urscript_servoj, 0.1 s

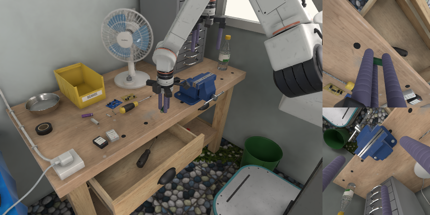R joints 137 11 59 99 112 84 -138, 511 48 441, 0 0 -100, 0 100 0, 116. L joints 141 -11 -11 119 44 -31 31, 510 278 218, 0 0 -100, -84 53 0, 21. Torso joints 639. Camera -23 814 763, 58 -57 -58, -69 -72 1
servoj([2.3913, 0.1941, 1.0321, 1.7208, 1.9468, 1.4602, -2.4085]) # right
rq_move(0) # right
servoj([2.4531, -0.1858, -0.1996, 2.0753, 0.7631, -0.5468, 0.5386]) # left
rq_move(208) # left
set_torso([0.639])

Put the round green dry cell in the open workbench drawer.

servoj([2.3907, 0.1937, 1.0318, 1.7196, 1.9464, 1.4600, -2.4090]) # right
servoj([2.4894, -0.1293, -0.2454, 2.1765, 0.7772, -0.4825, 0.5254]) # left
rq_move(255) # left
